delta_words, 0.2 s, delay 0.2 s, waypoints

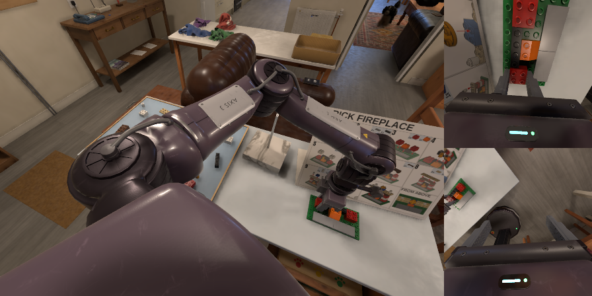R 514 282 -77, 3 100 1, 51 -1 -86, 110. L 339 607 254, 0 100 0, -42 0 -91, 30. Base. Head 54 50. Camera 634, 0 77 64, 100 0 0

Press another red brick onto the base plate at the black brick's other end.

R right 0 L left 1 down 11 away 1 close 30 B500500500 E500500
